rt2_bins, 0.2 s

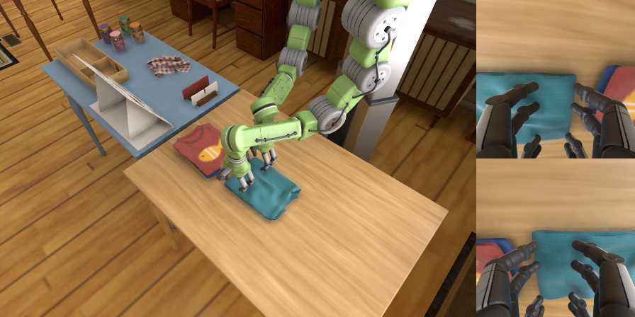R 355 161 51, 6 3 -100, -57 82 -1, 52, tips 19 -34 146, 18 34 147, -18 33 147, -18 -34 147. L 456 230 53, 1 -11 -99, 57 -81 9, 53, tips 18 34 147, 18 -35 146, -18 -34 146, -18 34 146. Base. Camera 561 864 972, -11 -62 -78, -98 22 -4

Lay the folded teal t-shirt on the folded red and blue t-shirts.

0 128 128 127 128 128 128 143 128 126 128 128 129 128 128 130 128 128 127 128 128 128 127 129 128 128 143 128 129 128 128 127 128 128 127 128 128 129 128 128 128 128
